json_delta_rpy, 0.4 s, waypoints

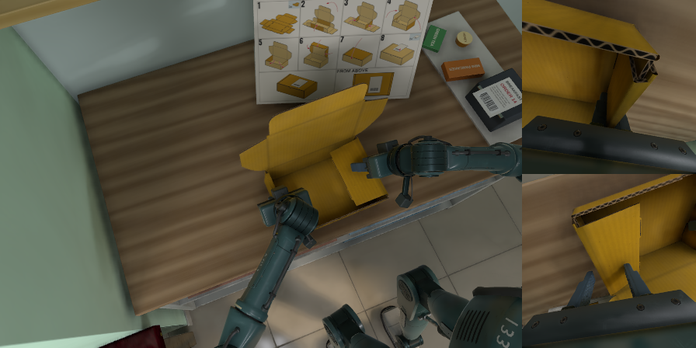R 489 -19 898, 40 15 -90, 9 97 20, 53. L 518 210 848, 45 -2 -89, 8 100 1, 9. Base. Camera 297 363 1793, 30 -15 -94, -44 -90 0

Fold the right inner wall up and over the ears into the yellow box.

{"right": {"position": {"x": 0.9, "y": -0.2, "z": -7.0}, "rotation": {"roll": -1.1, "pitch": 0.0, "yaw": 0.0}}, "left": {"position": {"x": -0.9, "y": -0.4, "z": -3.9}, "rotation": {"roll": 1.3, "pitch": 0.5, "yaw": -0.8}, "grip": 0.05}}
